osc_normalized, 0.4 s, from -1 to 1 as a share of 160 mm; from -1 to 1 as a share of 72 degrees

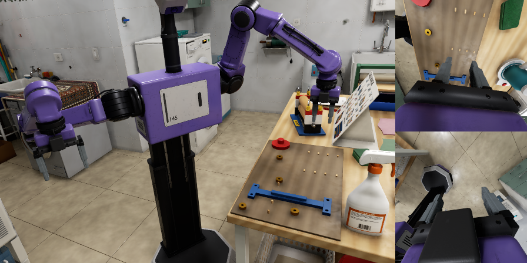R 258 -460 270, 0 0 -100, 0 -100 0, 94. L 416 426 231, 0 -1 -100, 84 54 -1, 44. Base. Camera 1044 -433 661, -81 42 -42, 49 87 -9

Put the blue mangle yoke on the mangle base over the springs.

[0.000, 0.000, 0.000, 0.000, 0.000, 0.000, -1.00, 0.168, -0.238, -0.065, 0.003, 0.000, -0.228, 0.07, 0.000, 0.000, 0.000]
